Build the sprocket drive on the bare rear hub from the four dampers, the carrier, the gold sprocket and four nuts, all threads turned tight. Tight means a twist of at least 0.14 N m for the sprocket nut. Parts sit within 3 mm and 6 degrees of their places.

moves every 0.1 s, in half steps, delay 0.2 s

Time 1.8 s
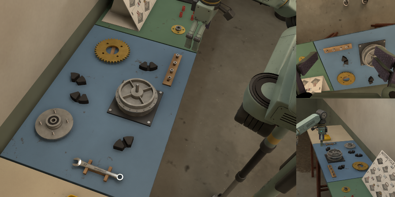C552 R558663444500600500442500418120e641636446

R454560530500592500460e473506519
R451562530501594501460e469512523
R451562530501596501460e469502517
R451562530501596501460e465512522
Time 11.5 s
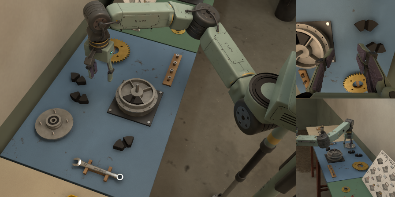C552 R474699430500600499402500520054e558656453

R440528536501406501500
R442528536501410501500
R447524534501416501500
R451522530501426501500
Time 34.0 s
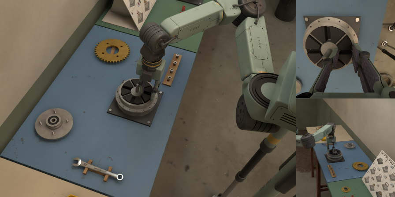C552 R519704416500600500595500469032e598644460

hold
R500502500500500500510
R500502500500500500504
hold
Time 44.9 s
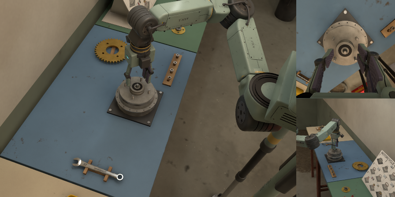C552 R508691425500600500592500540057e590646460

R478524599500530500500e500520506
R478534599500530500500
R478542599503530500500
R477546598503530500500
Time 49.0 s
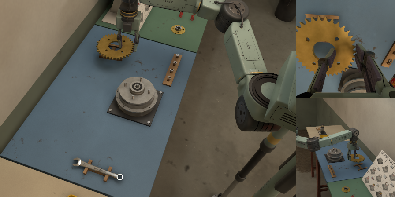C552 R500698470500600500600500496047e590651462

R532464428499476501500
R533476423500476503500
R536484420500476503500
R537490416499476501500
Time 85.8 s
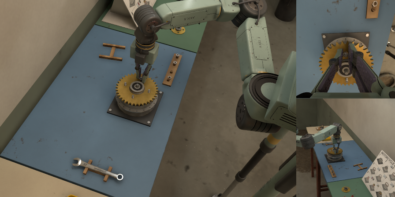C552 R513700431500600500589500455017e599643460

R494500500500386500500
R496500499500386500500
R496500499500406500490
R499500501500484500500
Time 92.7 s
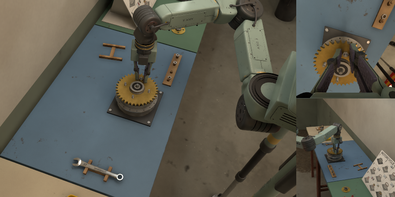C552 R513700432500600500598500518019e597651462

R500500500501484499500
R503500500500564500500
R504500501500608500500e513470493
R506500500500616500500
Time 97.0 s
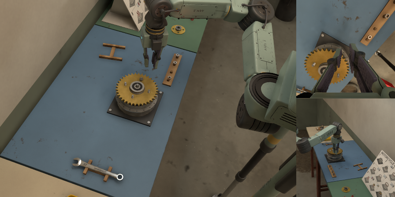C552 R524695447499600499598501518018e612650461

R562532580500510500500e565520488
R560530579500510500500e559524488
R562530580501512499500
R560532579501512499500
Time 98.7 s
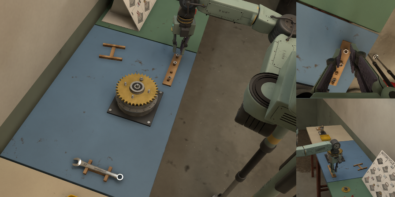C552 R553714484500600500600500503017e638661455

R500506500
hold
hold
R500500500500500500489
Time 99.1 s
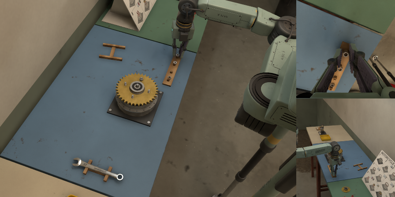C552 R553717484500600501600500503017e638662455

hold
hold
hold
hold
hold
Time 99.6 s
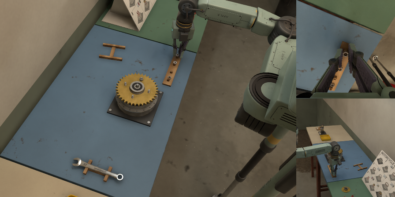C552 R553717484500600501600500503013e638662455

hold
hold
hold
hold
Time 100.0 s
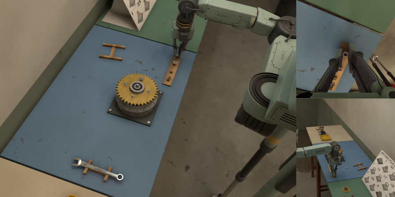C552 R553717484500600501600500503012e638662455

hold
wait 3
R497476494500492500500
R490452485500480500500
R478450465500452500500
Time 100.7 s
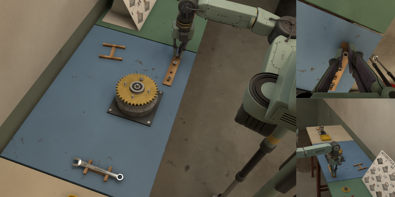C552 R553717484500600500600500504012e638661455

R467466448499428499500
R460474438499414499500e473504513
R460476435497412500500
R461476434497408500500e469494512
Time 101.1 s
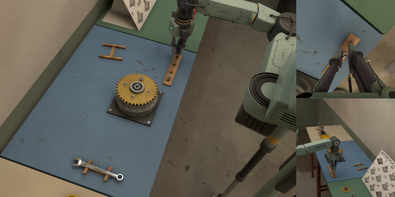C552 R548708476501600501591499542012e634658457

R461476437500410500500e469468506
R460476435500410500500e465472507
R458476434499410501500e459486510
R458476434497410500500e456486510
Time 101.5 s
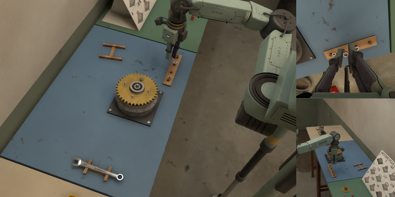C552 R539703462501600501547499588012e627654458

R460476435499410499500e455470506
R460476435500410500500e452476506
R460476435499410501500
R461478437499410501500
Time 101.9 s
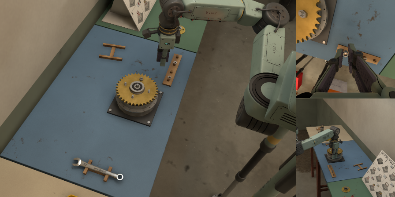C552 R531697448501600501483499599012e618650460

R460478438499412499500e446478503
R463480438499414499500e445472499
R463482438500416500500e439490502
R460488435499414501500e431510505
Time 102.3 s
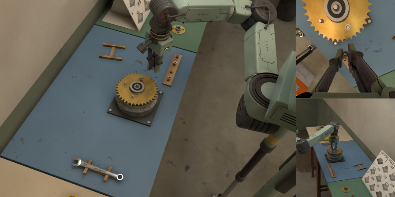C552 R523693435501600501427500569012e606647461

R458494434500410500500e426506501
R455496431499408499500e431486494
R458498434500412500500e432486489
R461502437499418501500e432502492
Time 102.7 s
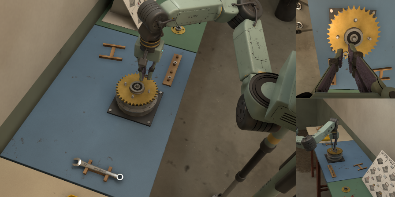C552 R514691421500600501401500512012e591647461

R468510447499430501500
R480524466499454501500
R489536483500476500500
R496526496500492500500
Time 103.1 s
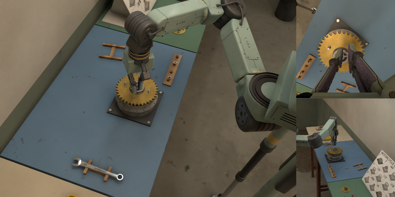C552 R507692409500600500409500458012e579649459

R499512499
hold
R501500501
hold
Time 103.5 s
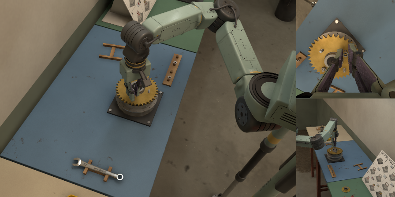C552 R506696408500600500412500453012e578651460

R501502501
R500506503
R500510503
R499510501
R500510500
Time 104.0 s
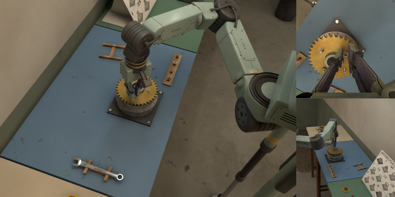C552 R506697408500600500412500453012e578651460

R500512500
hold
hold
R499504499500540500500
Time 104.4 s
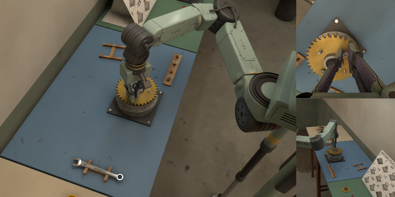C552 R506699408500600500412500453012e578652460

R497504500500580500500
R496504499500602500500
R496502501500602500500
R496502501500600500500
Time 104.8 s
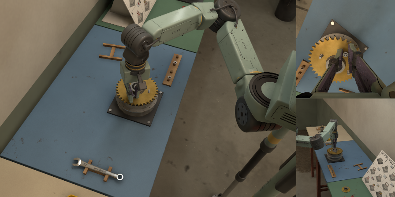C552 R506699408500600500401500487012e579648459

R496502501500584500510
R499502501500512500506
R503500500500434500500
R504498499500394500500
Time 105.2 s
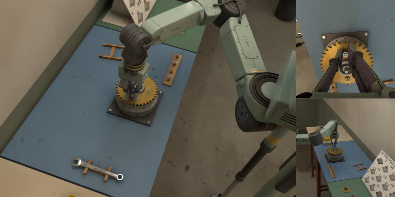C552 R505699408500600500411500546015e580643458

R506498500500386500500
R506500500500386500500
R504500501500402500490
R500500500500482500500
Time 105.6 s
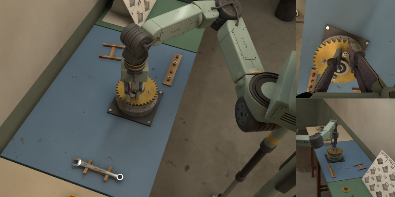C552 R506699408500600500403500475018e579651460

R496500499500564500500
R496500499500608500500
R494500500500614500500
R496500501500614500500
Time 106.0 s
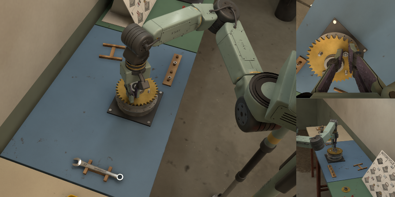C552 R506699408500600500403500478013e579649460

R496500501500598500510
R499500501500520500506
R503500500500438500500
R504502499500392500500
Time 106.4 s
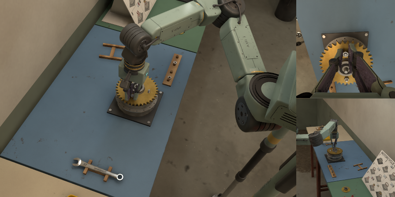C552 R505699408500600500412500547015e580643458

R504500499500384500500
R506500500500388500500
R504500501500404500490
R501500501500482500500
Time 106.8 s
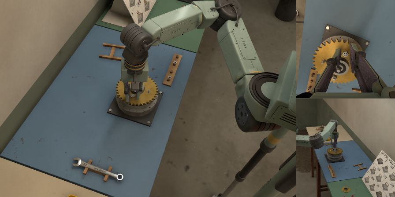C552 R506699408500600500403500475019e579652460

R496500499500564500500
R496500499501608499500
R494500500501616499500
R496500501500614500500e511450486
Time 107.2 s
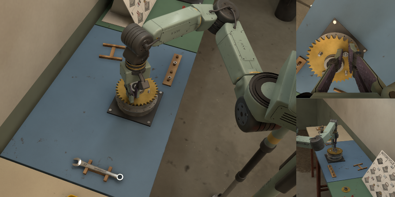C552 R506699408500600500402500478013e579650460

R496500501501596501510
R499500501501518501506
R503500500500436500500
R504500499500392500500
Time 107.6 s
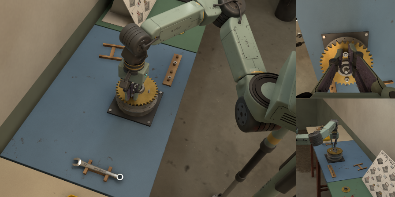C552 R505699408500600500411500546016e580643458

R506500500500384500500
R506500500500388500500
R504502501500404500490
R500500500500480500500
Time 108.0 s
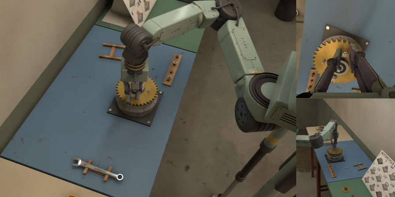C552 R506699408500600500403500476019e579651460

R497500500500562500500
R496500499500608500500
R494500500500618500500
R494500500500614500500
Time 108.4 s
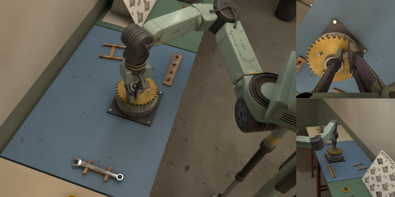C552 R506699408500600500403500477013e579649460

R496500501500596500510
R499500501500520500506
R503500500500438500500
R504500499500392500500
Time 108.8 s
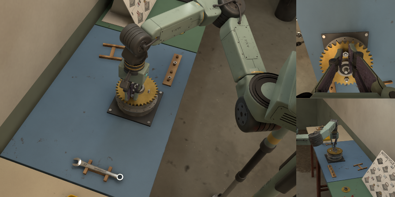C552 R505699408500600500411500546017e580643458

R506500500500384500500
R506500500500386500500
R504500501500404500490
R500500500500480500500
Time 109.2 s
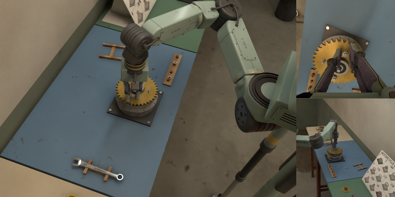C552 R506699408500600500403500475019e579652460

R497500497501564499500
R496500499501608499500
R496500499500616500500
R496500501500612500500
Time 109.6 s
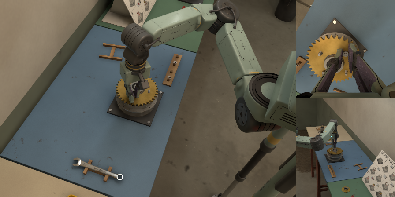C552 R506699408500600500402500478013e579649460

R496500501500594500510
R499500501501518501506
R503500500500438500500
R504500499500392500500
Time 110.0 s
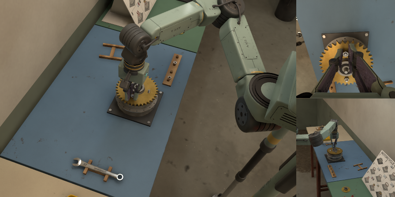C552 R505699408500600500411500546014e580644458

R504500499500386500500
R506500500500396500500
R504500501500414500500
R501500501500448500500
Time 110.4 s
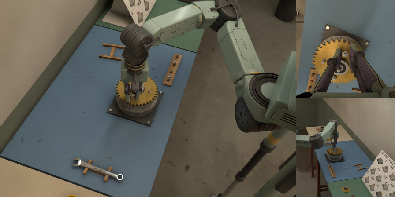C552 R506699408500600500403500476019e579652460

hold
hold
hold
R499500499500536500490
